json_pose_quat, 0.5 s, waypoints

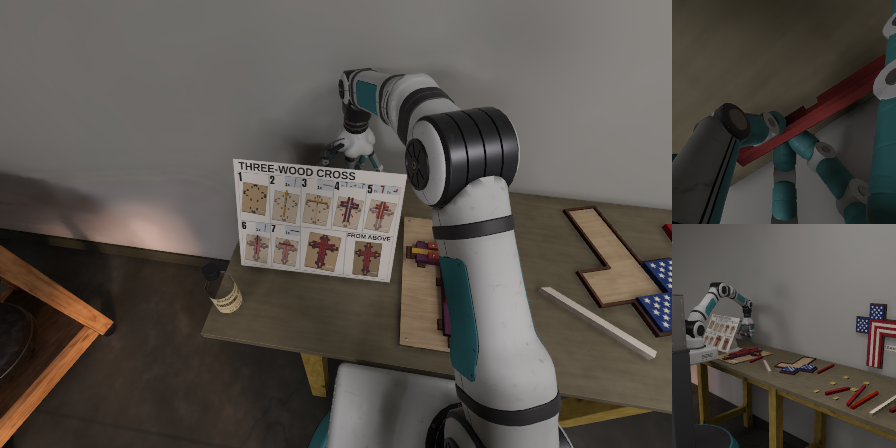R 677 255 75, 2 1 -100, 100 -7 2, 7, tips 0 -12 146, 101 -33 140, 6 9 146, -6 10 146, -90 -29 145. Base. Camera 17 200 705, 60 9 -80, 15 -99 0
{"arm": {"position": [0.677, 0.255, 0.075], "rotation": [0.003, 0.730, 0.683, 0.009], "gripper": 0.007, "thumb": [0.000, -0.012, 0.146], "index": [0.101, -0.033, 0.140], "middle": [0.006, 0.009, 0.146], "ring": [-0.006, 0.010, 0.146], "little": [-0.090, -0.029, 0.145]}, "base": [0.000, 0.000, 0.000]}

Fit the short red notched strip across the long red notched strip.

{"arm": {"position": [0.672, 0.126, 0.097], "rotation": [0.047, 0.724, 0.683, 0.078], "gripper": 0.000, "thumb": [0.000, 0.008, 0.132], "index": [0.100, -0.032, 0.140], "middle": [-0.003, -0.005, 0.135], "ring": [0.003, -0.006, 0.134], "little": [-0.091, -0.029, 0.144]}}
